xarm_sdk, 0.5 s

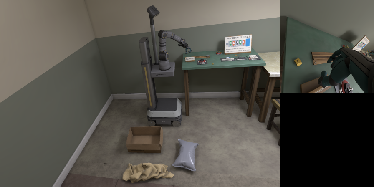R 354 241 87, -1 -1 -100, 77 64 -1, 17, tips 13 19 90, 14 59 92, 5 37 63. Base. Camera 341 -2062 948, -26 81 -52, 96 21 -16
arm.set_servo_cartesian([354.3, 240.8, 86.8, -179.5, 0.1, 129.8])
arm.set_gripper_position(176)
arm.move_thumb(13.3, 18.6, 90.4)
arm.move_index(13.9, 59.1, 91.6)
arm.move_middle(5.0, 36.7, 62.6)
base.move(0.0, 0.0, 0.0)

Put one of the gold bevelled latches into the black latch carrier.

arm.set_servo_cartesian([313.2, 271.3, 48.4, -180.1, 0.0, 116.9])
arm.set_gripper_position(165)
arm.move_thumb(14.3, 19.6, 90.4)
arm.move_index(14.0, 60.0, 91.6)
arm.move_middle(6.0, 36.7, 62.6)
base.move(-0.1, 0.1, 0.0)
